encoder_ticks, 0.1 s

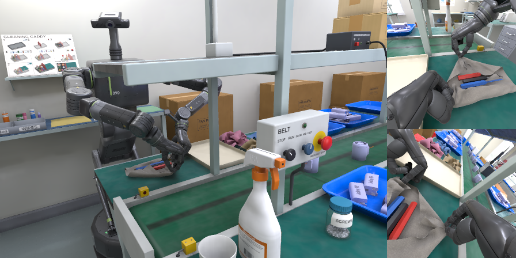R joints 83 9 -96 45 119 -49 -55, 612 14 37, 0 2 -100, 23 97 2, 0, tips 16 36 123, 23 47 124, 5 43 123, -10 43 56, -22 42 51. L joints 70 51 -101 116 18 -39 116, 448 85 16, 0 -59 -81, -100 -7 5, 0, tips 21 -44 80, 18 -48 125, 6 -43 75, -10 -40 67, -22 -39 59. Torso joints 246. Base. Camera 1483 -398 461, -83 48 -27, 51 86 -5
2994,2153,950,2563,3401,1487,1426,0,16,36,123,23,47,124,5,43,123,-10,43,56,-22,42,51,2846,2630,903,3370,2250,1609,3367,0,21,-44,80,18,-48,125,6,-43,75,-10,-40,67,-22,-39,59,246,0,0,2048

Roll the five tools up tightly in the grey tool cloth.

2995,2154,950,2566,3401,1488,1428,0,17,49,119,21,40,121,5,39,121,-10,43,56,-21,41,52,2829,2630,915,3367,2230,1621,3381,0,21,-44,80,18,-48,125,6,-43,75,-10,-40,66,-22,-39,59,246,0,0,2048
